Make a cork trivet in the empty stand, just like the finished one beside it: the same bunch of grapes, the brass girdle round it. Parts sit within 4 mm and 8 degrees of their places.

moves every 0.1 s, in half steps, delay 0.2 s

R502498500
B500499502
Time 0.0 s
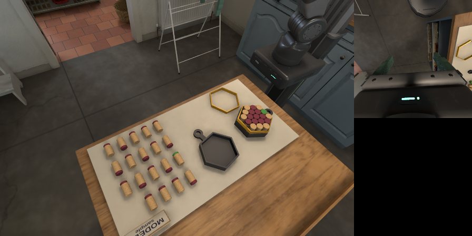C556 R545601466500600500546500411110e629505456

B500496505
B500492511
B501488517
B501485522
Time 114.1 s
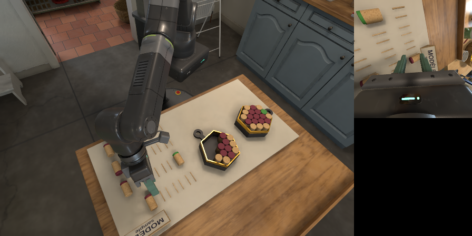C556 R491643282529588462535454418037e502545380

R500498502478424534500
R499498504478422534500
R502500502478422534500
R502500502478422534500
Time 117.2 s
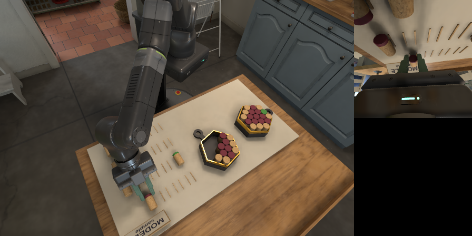C556 R489647281535582454587490547023e498546380

R574456562522518474500
R574460564522518474500
R574462562522516474500
R574464562524516475500
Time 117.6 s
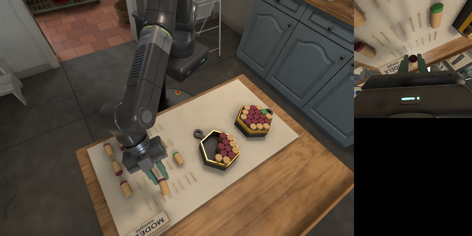C556 R506637295546580462588462529023e503536388

R574466562526516475500
R574466562526516475500
R574468564528516478500
R570472561528516478500
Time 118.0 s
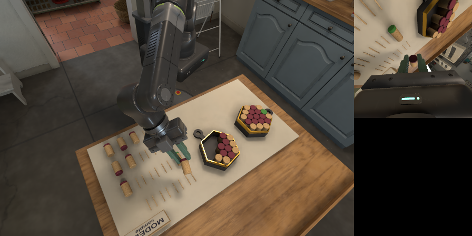C556 R520630306555578470583445511023e508527396

R558480550527516480500
R543488536532520478500
R524494522546542478500
R506496508561564477500
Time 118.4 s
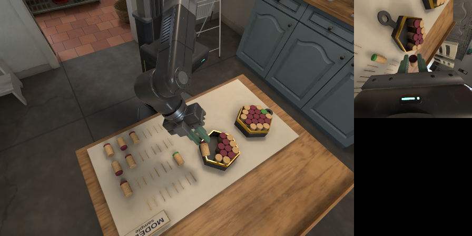C556 R533626318565573479571432480023e511523401

R500498502568576479500
R500500502570578479500
R502498502570578479500
R500498502570580479500
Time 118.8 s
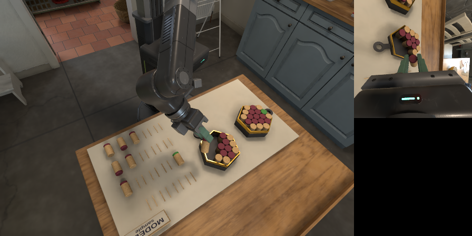C556 R534626318565573481530451418023e512523401

R500498502568580479500
R500498502564574480500
R500498502540546487500
R500500502513516495500
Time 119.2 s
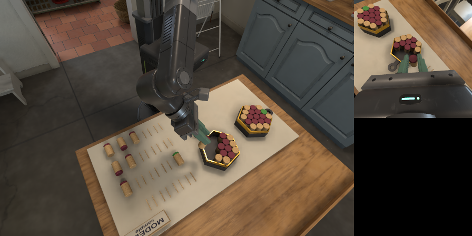C556 R534626318565573480474497403023e512523401

hold
R502498502500500500500
hold
R504498501498500498500
R521504497495500485500
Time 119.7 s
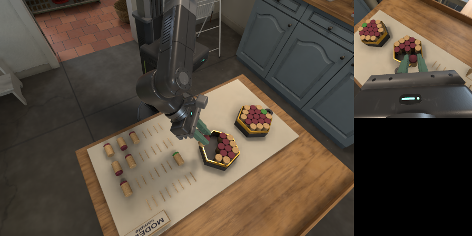C556 R534626318565573480471500404023e512523401

R541512491491500469500
R541520491488500462500
R530524495490500465500
R517532498493500478500
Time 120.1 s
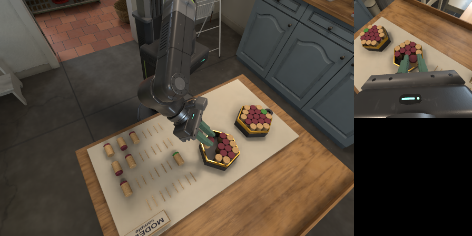C556 R540629316578558476471500404023e509528396

R506540499
R504540501
R504536501
R504524501
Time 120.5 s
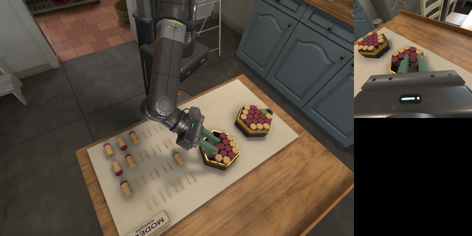C556 R543636315583550475471500404023e507534389

R503516503500500500510
R502506502500500500508
hold
hold
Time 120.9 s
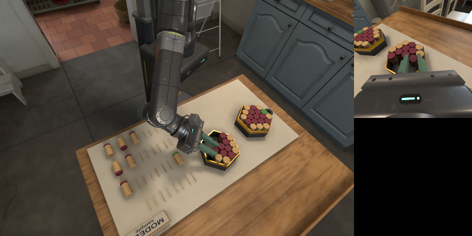C556 R543641315583550475471500404023e507537386

hold
hold
hold
hold
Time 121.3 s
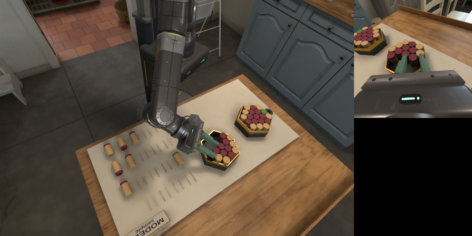C556 R543641315583550475471500404031e507537386

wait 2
R502480502491498512500
R493466503480494526506
R456472502476492532500
R414490501478492532500
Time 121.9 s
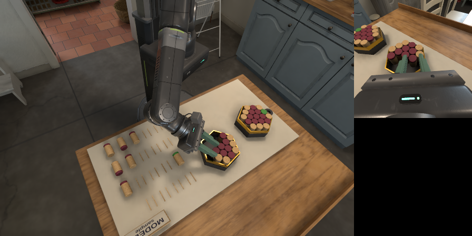C556 R543638315579556473474490404031e509532391

R398498499481490530500
R402500500481490530500
R402502498480488532500
R398504499482488533500
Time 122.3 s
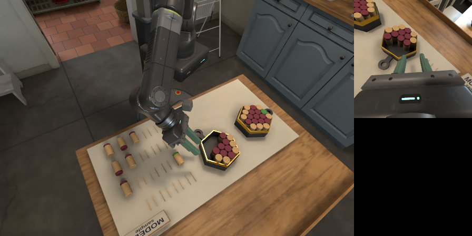C556 R523637315566568468485470406037e504528396

R394508498484488533500
R393508500486486534500
R396510499486486534500
R396510499486486534500
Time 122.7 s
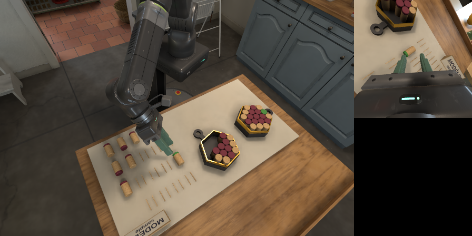C556 R497638314549579465506456410037e498528397

R400512500488484534500
R406514499490484535500
R422514499492484535500
R441512499490480535500
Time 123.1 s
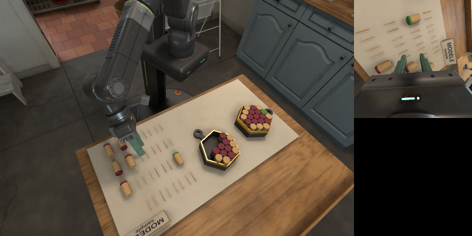C556 R477641313535586462526453416037e493529397

R469508499486458534500
R491502502482436535500
R502500502478426534500
R504498501478422534500
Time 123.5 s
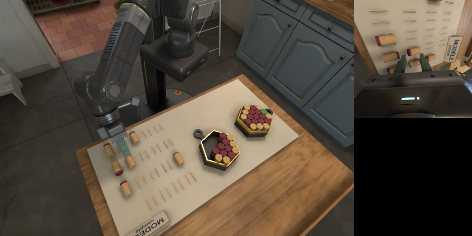C556 R469643313524589462562456435037e492530397

R502498500480422534500
R502498500480422534500
R502500502478422534500
R502500502478422534500
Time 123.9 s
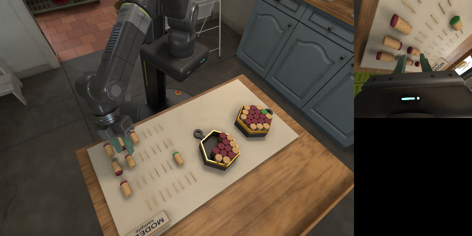C556 R469643313524589462595470490037e492530397

R500498502480422534500
R500498500481428530500
R502498500487456520500
R502498502496484507500
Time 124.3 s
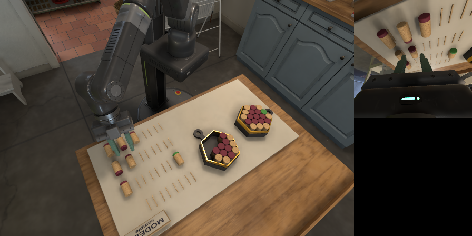C556 R469643313524589461588496547037e492530397

hold
hold
R502528502488502491500
R502552500475502484500
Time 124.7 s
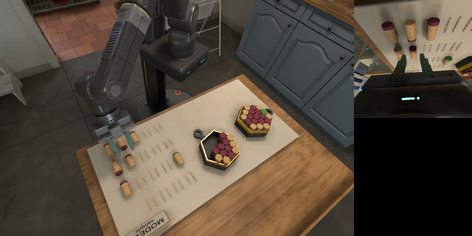C556 R469643313525588460585500553037e492530397

R498546502482500490500
R500526502493500496500
R502510502
R502502502
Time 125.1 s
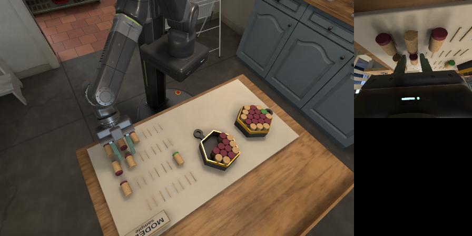C556 R469653313530582451585500553037e486534394

hold
R502498502500500500464
hold
hold
hold
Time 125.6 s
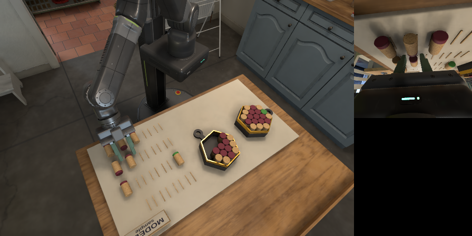C556 R469653313531582451585500553036e486534394

R500500500
hold
hold
hold
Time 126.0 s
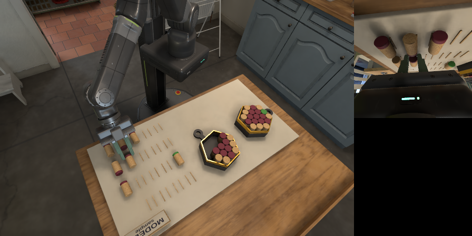C556 R469653313531582451585500553023e486534394

R500474500509508490500
R508450502516518477500
R542446512518520473500
R580454520520520474500
R594462521520520474500
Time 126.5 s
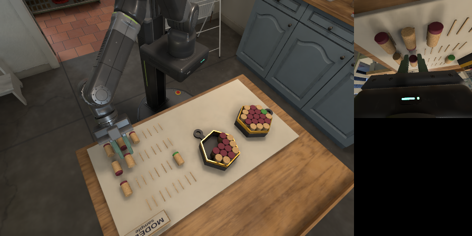C556 R472645314537582455589483543023e488531397

R592466521520520474500
R591468523522520474500
R595466524524518477500
R599468525524518477500
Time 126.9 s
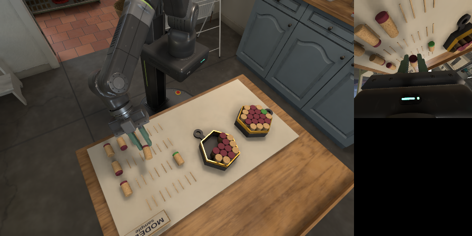C556 R490638318545581461589463527023e497525402

R599470523524518477500
R597472524524518477500
R595472524526518477500
R593474523527520480500
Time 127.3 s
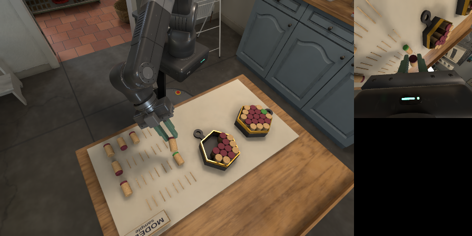C556 R514631323555578470582444503023e506520406

R587478522527518480500
R572484518527518480500
R554492514531522480500
R531496509544540479500
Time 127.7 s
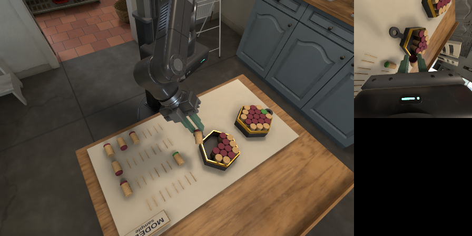C556 R531626327561575476573434482023e512518408

R510498502556560480500
R500498502560568481500
R500498502562570481500
R502498502562572479500
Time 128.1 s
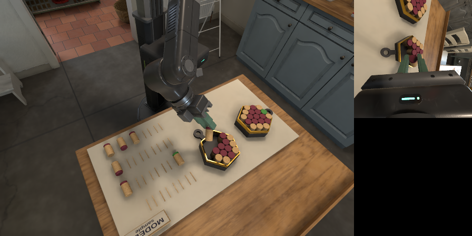C556 R537626328565573480543443430023e513519408

R502498502562572479500
R500498502564572480500
R500498502559566483500
R500500502535540490500
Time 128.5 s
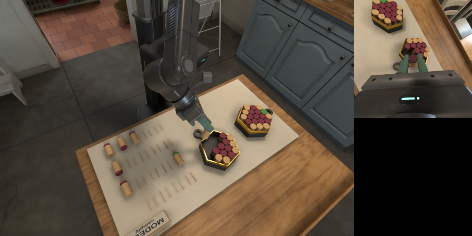C556 R537626328565573480489483402023e513519408

R500498502511514496500
R500498502502502498500
hold
R502500502500500500500
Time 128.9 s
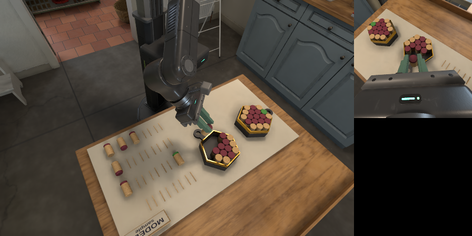C556 R537626328565573480471500404023e513519408

R504500501498500498500
R524504495495500487500
R541510489492500473500
R543518489490500465500
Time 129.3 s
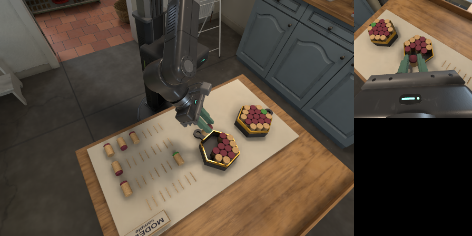C556 R538626328567572480471500404023e513519406

R530524493489500467500
R515534497493500478500
R506542501
R504540501
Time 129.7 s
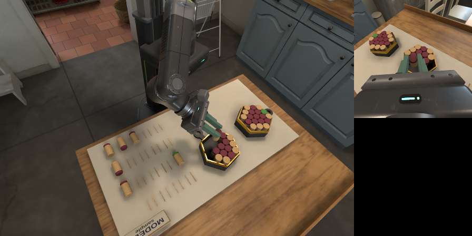C556 R545631326581553475471500404023e509527397

R504534501
R504526501
R503516503500500500510
R502506502500500500508
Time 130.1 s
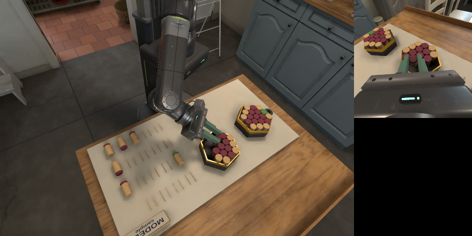C556 R546639325582551475471500404023e509531392

hold
hold
hold
hold
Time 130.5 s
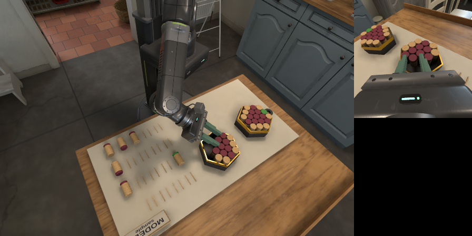C556 R547641325582551475471500404032e509532391

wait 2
R500480502489496512500
R494466501478492524506
R460470487475490529500
R423484468475490529500
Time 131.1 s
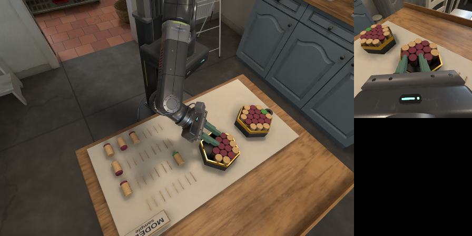C556 R546638325579555474473493404031e511528395

R407492458477488530500
R410494461479486530500
R410498461479486530500
R407500460479486530500
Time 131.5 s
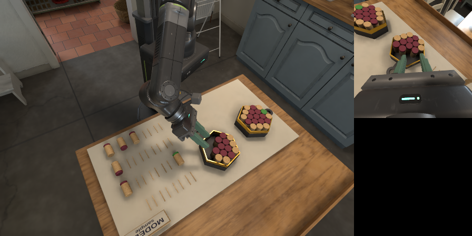C556 R528635317567567469488469406037e507527397

R405502460481486530500
R405504460483486531500
R405506460483484531500
R405508460485482531500
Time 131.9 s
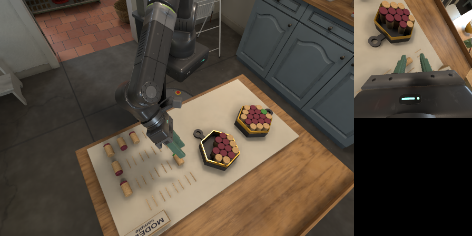C556 R507636308554576466508455411037e501530395

R407512460487482532500
R407512458487482532500
R408514461487482532500
R414516464489482532500
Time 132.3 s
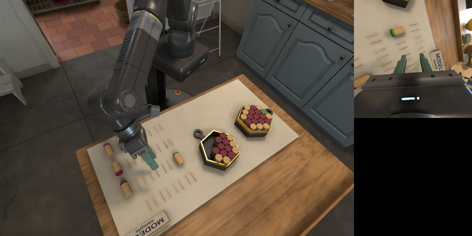C556 R486638298541584464531450419037e495536390

R429518469489480532500
R448518478489476532500
R472512489484454533500
R493502496479428536500
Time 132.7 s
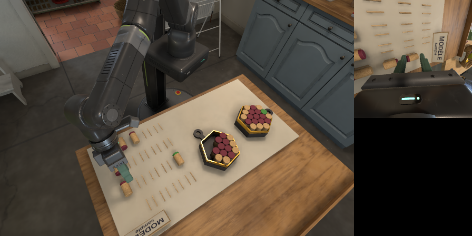C556 R470643291526589462555454431037e492542385

R500500502477418538500
R502498502477416538500
R502498502477414538500
R502498502477414536500
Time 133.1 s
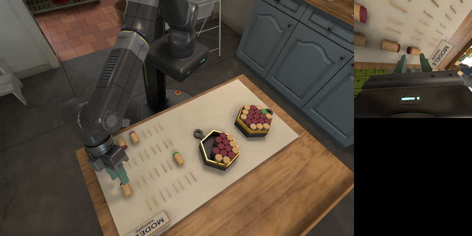C556 R469643290524589461590465475037e492542385

R502500502477414536500
R500498502478420534500
R502498502487450522500
hold
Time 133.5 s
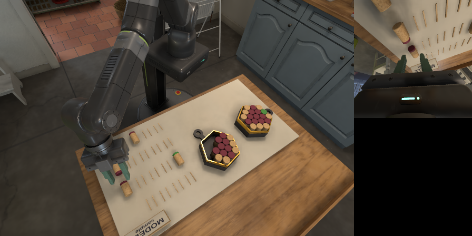C556 R469643290524589462591492540037e492543385

R502498502498498502500
hold
hold
R502526502488500491500
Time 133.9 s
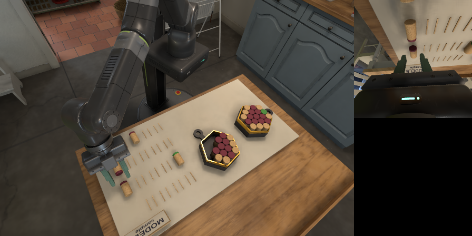C556 R469643290524589461585500553037e492542385

R502550502477500484500
R498548502482502490500
R500526502
R503510503
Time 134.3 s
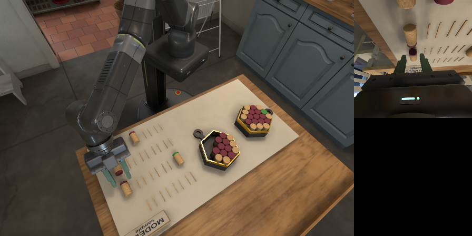C556 R469650291530583453585500553037e488545384

hold
hold
R500500502500500500464
hold
hold
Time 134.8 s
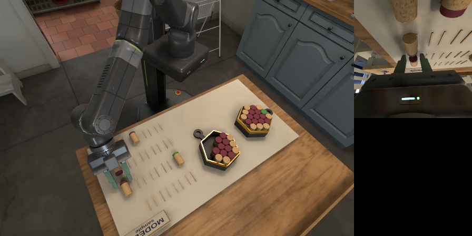C556 R469652290530582451585500553037e487546383

hold
hold
hold
hold
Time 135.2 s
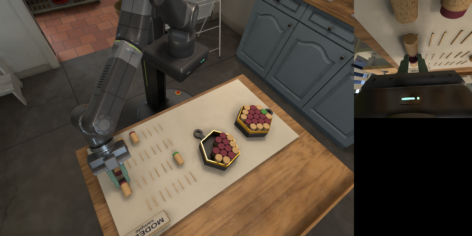C556 R469653290530582451585500553023e487546383

hold
R502472502507508487500
R507448506516518477500
R538446523518520473500
R575454540520520474500
R590460547520520474500
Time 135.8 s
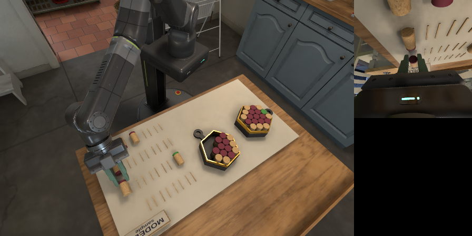C556 R470646291535582454589487545023e488542386

R586464546520520474500
R586468546522518474500
R590468547524518475500
R591468550524518477500
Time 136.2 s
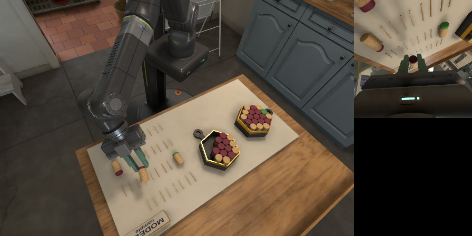C556 R489638301544581461589464527023e496532393

R591468550524518477500
R591470550526518477500
R589474549528518478500
R585476548527518480500
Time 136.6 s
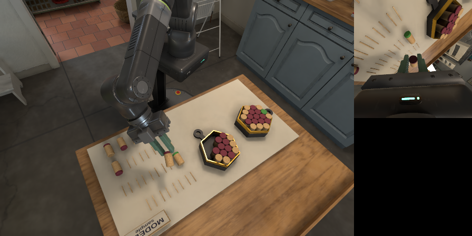C556 R511630313555578469582443503023e504525400

R580478545527518480500
R569484538527518480500
R553492528531520480500
R529496517541540481500
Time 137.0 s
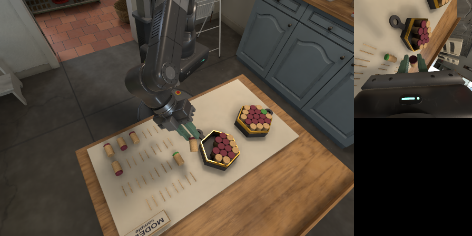C556 R527626321562575476573434481023e510521405

R509498506556560480500
R500498502562568479500
R500498502562570479500
R500498502562572481500
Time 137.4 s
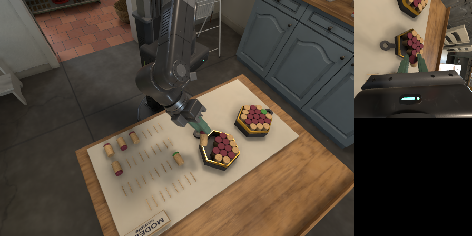C556 R532626324565573480548440436023e511521404

R500498502564572482500
R502498502564572480500
R502498502557566482500
R500498502535540490500
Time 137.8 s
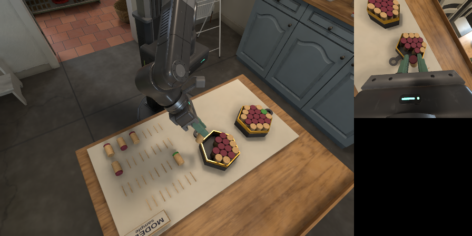C556 R532626324565573480496477403023e511521405

R500498502513514497500
hold
hold
R524506495495500485500
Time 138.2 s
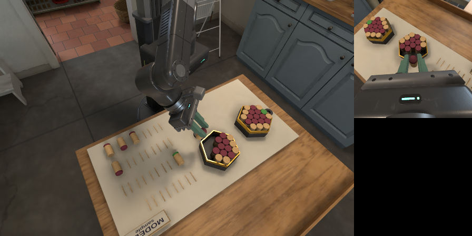C556 R532626324565573480471500404023e511521405

R545512490491500469500
R544518487488500464500
R530522493489500467500
R515532499491500475500
